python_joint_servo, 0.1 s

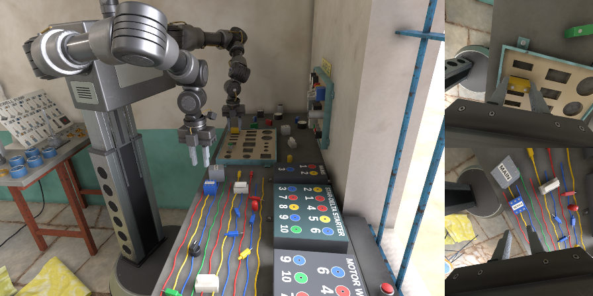R joints 98 7 -118 118 -63 -5 -81, 401 -80 143, 0 0 -100, 99 14 0, 32. L joints 77 74 -122 131 -56 -30 68, 262 423 50, 0 0 -100, 94 34 0, 41. Torso joints 814. Base. Camera 872 -696 555, -48 77 -43, 87 49 -8
right.servo_j([1.713, 0.127, -2.058, 2.053, -1.091, -0.082, -1.413])
right.gripper.move(0.032)
left.servo_j([1.349, 1.296, -2.130, 2.280, -0.971, -0.522, 1.188])
left.gripper.move(0.041)
torso.move(0.814)
base.move(0.000, 0.000, 0.000)

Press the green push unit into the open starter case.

left.servo_j([1.347, 1.293, -2.130, 2.279, -0.970, -0.523, 1.186])
left.gripper.move(0.030)
